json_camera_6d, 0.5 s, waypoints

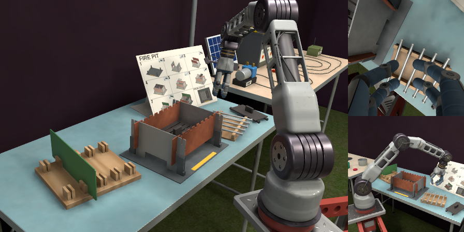R 189 -96 1476, -18 97 18, 3 -18 98, 22, tips 18 -19 146, 18 19 146, -18 20 146, -18 -19 146. Base. Camera 681, 6 -90 -42
{"arm": {"position": [0.189, -0.096, 1.476], "rotation": [-0.983, -0.185, -0.001, 0.033, -0.180, 0.983], "gripper": 0.022, "thumb": [0.018, -0.019, 0.146], "index": [0.018, 0.019, 0.146], "middle": [-0.018, 0.020, 0.146], "ring": [-0.018, -0.019, 0.146]}, "base": [0.000, 0.000, 0.000]}

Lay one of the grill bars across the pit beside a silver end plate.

{"arm": {"position": [0.252, -0.052, 1.590], "rotation": [-0.903, -0.229, 0.363, 0.379, -0.028, 0.925], "gripper": 0.023, "thumb": [0.018, -0.019, 0.146], "index": [0.018, 0.020, 0.146], "middle": [-0.018, 0.020, 0.146], "ring": [-0.018, -0.020, 0.146]}, "base": [0.000, 0.000, 0.000]}
